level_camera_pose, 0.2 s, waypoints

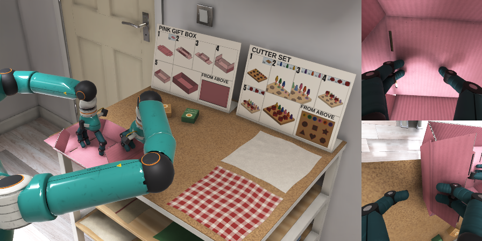R -141 808 1082, -23 96 19, -73 -30 61, 49, tips 0 -32 129, 12 34 132, -12 33 131. L -319 879 1225, -1 100 1, 77 1 -64, 69, tips 0 43 144, 12 -43 145, -12 -43 145. Base. Camera 897, 0 53 85, 100 0 0
R465702521477596519427470561049t500500500i500500500m500500500 L420720556499600501577501436069t500500500i500500500m500500500 B500500500

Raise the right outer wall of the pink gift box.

R468702518477596519427471562048t500500501i500499499m500499499 L420723556499600500577501436071t500504501m500502502
